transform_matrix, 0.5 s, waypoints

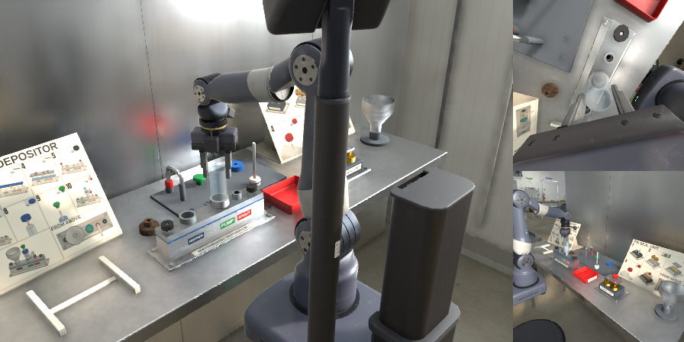R 412 28 1082, 0 0 -100, -75 -66 0, 49. Base. Camera -495 692 1647, 67 -59 -45, -67 -74 -2
matrix: 0.657 -0.754 0.000 0.412 -0.754 -0.657 -0.004 0.028 0.003 0.003 -1.000 1.082; gripper: 0.049
base: 0.000 0.000 0.000

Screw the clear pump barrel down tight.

matrix: 0.417 -0.909 -0.004 0.412 -0.909 -0.417 -0.005 0.028 0.003 0.005 -1.000 1.082; gripper: 0.034
